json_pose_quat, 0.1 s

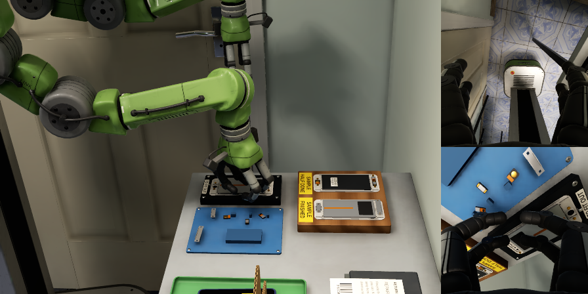R 500 -213 36, 8 7 -99, -64 77 0, 16, tips 18 -17 131, 18 15 131, -18 15 131, -18 -15 131. L 528 115 168, 0 0 -100, 0 -100 0, 126, tips 18 74 147, 18 -74 147, -18 -74 147, -18 74 147. Camera 406 -1282 780, 4 86 -51, 99 -9 -8
{"right": {"position": [0.500, -0.213, 0.036], "rotation": [0.051, -0.341, 0.939, 0.020], "gripper": 0.016, "thumb": [0.018, -0.017, 0.131], "index": [0.018, 0.015, 0.131], "middle": [-0.018, 0.015, 0.131], "ring": [-0.018, -0.015, 0.131]}, "left": {"position": [0.528, 0.115, 0.168], "rotation": [0.000, -1.000, 0.000, 0.001], "gripper": 0.126, "thumb": [0.018, 0.074, 0.147], "index": [0.018, -0.074, 0.147], "middle": [-0.018, -0.074, 0.147], "ring": [-0.018, 0.074, 0.147]}}

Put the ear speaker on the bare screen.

{"right": {"position": [0.499, -0.230, 0.036], "rotation": [0.059, -0.474, 0.878, 0.032], "gripper": 0.000, "thumb": [0.018, -0.012, 0.128], "index": [0.018, 0.005, 0.125], "middle": [-0.018, 0.005, 0.126], "ring": [-0.018, -0.005, 0.126]}, "left": {"position": [0.529, 0.115, 0.168], "rotation": [0.000, -1.000, 0.000, 0.000]}}
